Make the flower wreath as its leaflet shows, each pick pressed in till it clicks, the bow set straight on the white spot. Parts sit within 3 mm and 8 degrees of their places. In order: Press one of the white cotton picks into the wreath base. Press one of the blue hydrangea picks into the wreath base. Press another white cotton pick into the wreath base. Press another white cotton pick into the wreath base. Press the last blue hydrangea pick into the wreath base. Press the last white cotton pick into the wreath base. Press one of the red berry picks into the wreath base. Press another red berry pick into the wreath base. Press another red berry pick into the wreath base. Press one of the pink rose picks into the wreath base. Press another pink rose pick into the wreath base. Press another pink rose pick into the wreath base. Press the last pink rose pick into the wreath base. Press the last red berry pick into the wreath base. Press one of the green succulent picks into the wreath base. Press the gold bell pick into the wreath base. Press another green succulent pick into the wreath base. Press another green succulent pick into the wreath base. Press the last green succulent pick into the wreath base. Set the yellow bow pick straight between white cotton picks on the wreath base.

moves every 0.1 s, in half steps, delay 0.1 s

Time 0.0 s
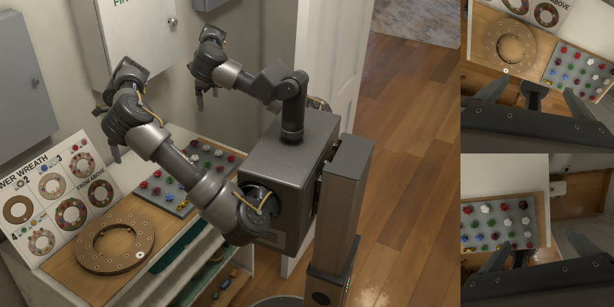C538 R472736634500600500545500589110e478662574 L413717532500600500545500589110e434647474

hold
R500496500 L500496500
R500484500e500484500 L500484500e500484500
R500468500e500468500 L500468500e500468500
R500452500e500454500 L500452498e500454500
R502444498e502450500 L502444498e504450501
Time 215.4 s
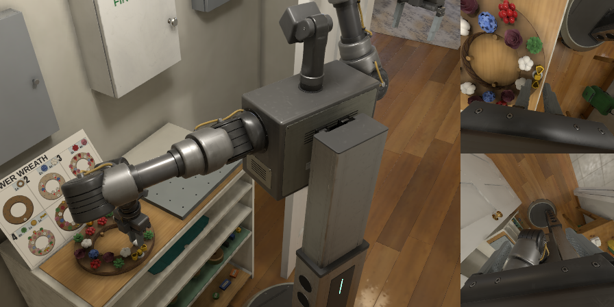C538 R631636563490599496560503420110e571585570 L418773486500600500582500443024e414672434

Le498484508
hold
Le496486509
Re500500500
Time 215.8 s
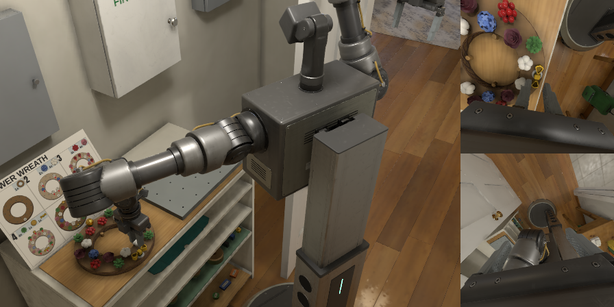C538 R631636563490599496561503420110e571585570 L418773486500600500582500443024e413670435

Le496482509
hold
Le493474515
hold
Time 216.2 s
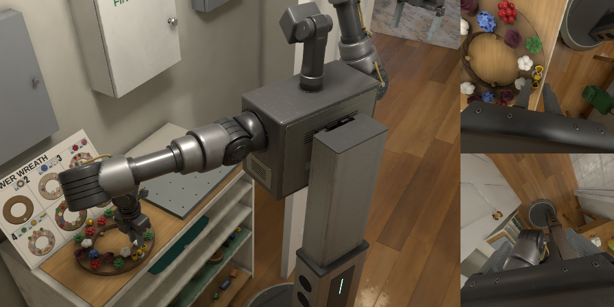C538 R631637563490599496561503420110e571585569 L418773486500600500582500443024e412667437

Le492472519
Le492470521
Le490464529
Re500500498 Le489464530
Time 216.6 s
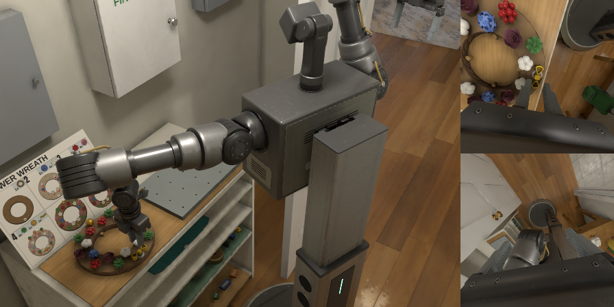C538 R631636563490599496560503420110e571585570 L418773486500600500582500443024e411662440

Le488458538
Le489458545
Re500500498 Le489456551
Le488458557
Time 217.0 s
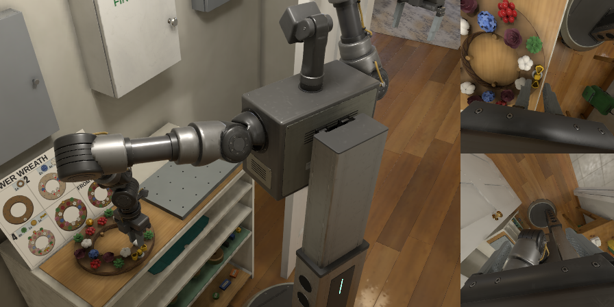C538 R631637563490599496561503420110e571585570 L418773486500600500582500443024e409655448

L506492501500500500540e490456555
L521470508500500500540e499452545
Re499500496 L537448516502500500540e509444535
L544438522502500500530e515440528
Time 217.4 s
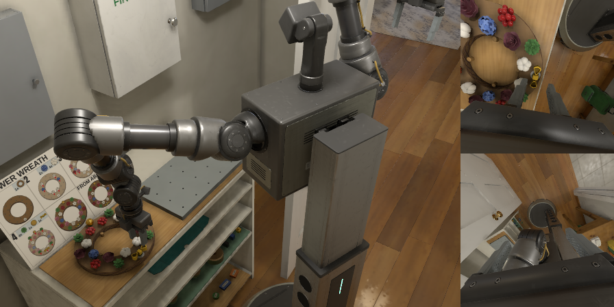C538 R631636563490599496561503420110e571585571 L420769487500600500582500443047e407646458

Re499500494 L545440520e515444526
L537446516e516442540
L529460510498500498500e516426599
L517478508498500498500e517430661
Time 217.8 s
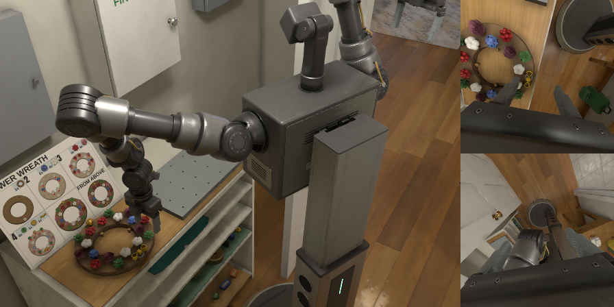C538 R631636563490599496561503420110e571585570 L428758490499600500582501443070e410634465

L505490507e513456633
Le506488557
hold
hold
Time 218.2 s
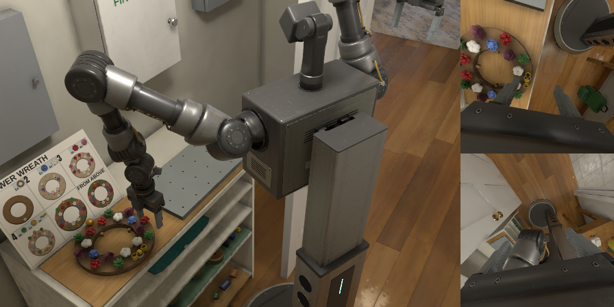C538 R631637565490599495561502420110e571585571 L430756492500600499582499443070e412625488

hold
hold
hold
hold
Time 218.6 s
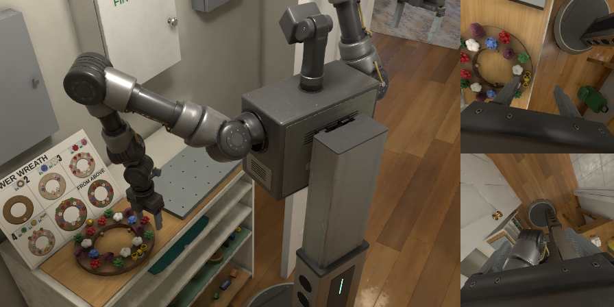C538 R631636563490599496561503420110e571585570 L429756491500600500582500443070e412625487

hold
hold
hold
hold
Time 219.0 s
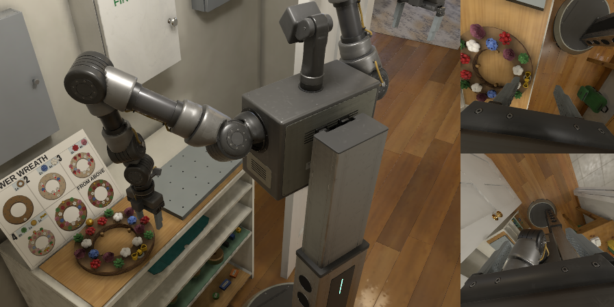C538 R631636563490599496561503420110e571585570 L430756491500600500582500443070e412625487

hold
hold
hold
hold
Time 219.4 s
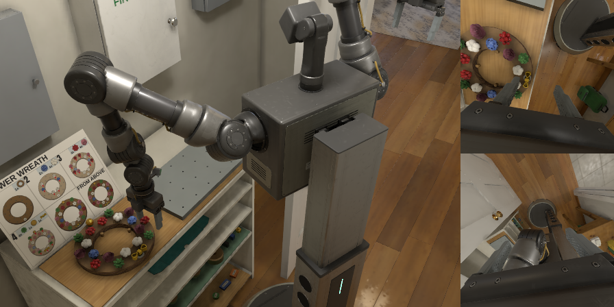C538 R631637564490599496561503420110e571585570 L430756491500600500582500443070e412625487

hold
hold
